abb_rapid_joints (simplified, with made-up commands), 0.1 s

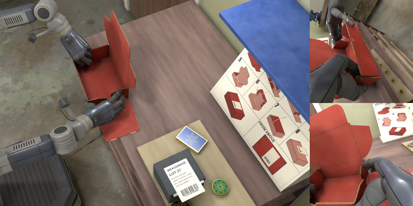R joints 0 -12 2 99 60 -35 -3, 473 -77 812, 31 79 -53, 95 -27 14, 96, tips 15 -15 121, 23 110 122, 4 109 124, -13 110 120, -28 106 101. L joints 56 28 -72 95 51 -70 -76, 481 125 789, 39 8 -92, -5 100 7, 3, tips 13 -32 124, 23 -49 124, 4 -51 124, -10 -44 56, -22 -42 51. Torso joints 559. Base. Camera 320 -788 1878, 24 48 -84, 90 -44 0
T_ROB_R: MoveAbsJ [0.0,-11.7,1.7,98.6,60.0,-34.9,-3.2], v10, fine, tool0;
T_ROB_R: g_MoveTo 96.0;
T_ROB_R: Set_thumb [15.1,-15.4,121.4];
T_ROB_R: Set_index [23.1,110.0,122.4];
T_ROB_R: Set_middle [4.0,109.2,124.4];
T_ROB_R: Set_ring [-12.6,109.6,120.2];
T_ROB_R: Set_little [-28.4,106.4,101.0];
T_ROB_L: MoveAbsJ [55.8,27.8,-72.4,94.8,50.5,-70.5,-76.1], v10, fine, tool0;
T_ROB_L: g_MoveTo 3.1;
T_ROB_L: Set_thumb [12.5,-32.0,124.2];
T_ROB_L: Set_index [22.9,-49.0,124.3];
T_ROB_L: Set_middle [3.7,-51.2,123.7];
T_ROB_L: Set_ring [-10.3,-43.6,55.7];
T_ROB_L: Set_little [-22.4,-42.1,50.7];
Set_torso [558.8];
Set_base [0.0,0.0,0.0];

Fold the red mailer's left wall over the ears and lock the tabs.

T_ROB_R: MoveAbsJ [3.7,-15.7,-9.7,100.6,39.4,-20.5,17.6], v500, fine, tool0;
T_ROB_R: Set_thumb [15.1,-15.0,121.6];
T_ROB_R: Set_index [20.9,107.8,122.8];
T_ROB_R: Set_ring [-12.5,109.1,120.4];
T_ROB_R: Set_little [-28.5,107.4,100.6];
T_ROB_L: MoveAbsJ [55.8,27.8,-72.5,94.6,50.5,-70.3,-76.4], v20, fine, tool0;
T_ROB_L: g_MoveTo 0.0;
T_ROB_L: Set_thumb [21.8,-67.1,108.1];
T_ROB_L: Set_index [18.5,-32.0,114.5];
T_ROB_L: Set_middle [4.7,-35.1,113.7];
T_ROB_L: Set_ring [-10.4,-43.7,56.3];
T_ROB_L: Set_little [-22.0,-42.2,50.5];
Set_base [0.1,0.0,0.0];
